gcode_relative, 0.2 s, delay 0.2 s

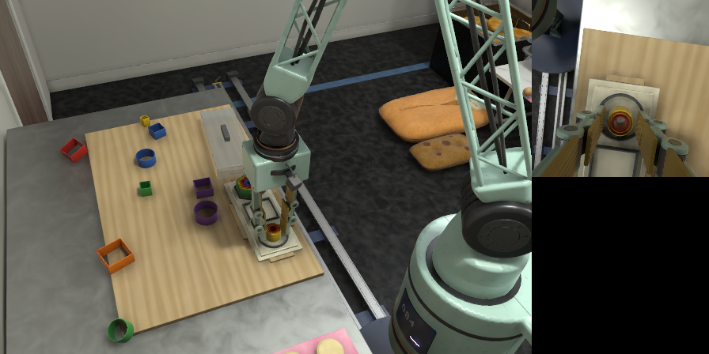R 391 -253 63, 0 0 -100, 100 0 0, 46. Base. Camera 683 443 925, -27 -68 -68, -93 35 1

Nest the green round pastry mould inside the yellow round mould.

G91 G1 X4.2 Y1.1 Z13.6 A-0.2 B0.1 C0.0 S45.5
